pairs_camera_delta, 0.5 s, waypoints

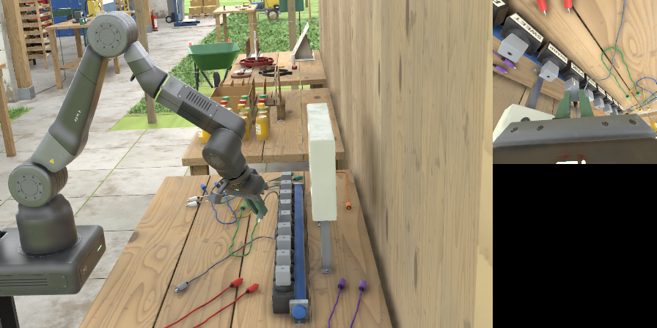R 34 118 1659, 42 68 61, -75 -12 65, 14. Base. Camera 794, -7 -95 -31

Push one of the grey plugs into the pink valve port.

position x=+61 y=-24 z=+37 rotation rx=+22.3 ry=+6.4 rz=-17.2 grip=-14 | base forward=+0 left=+0 turn_left=+0.0
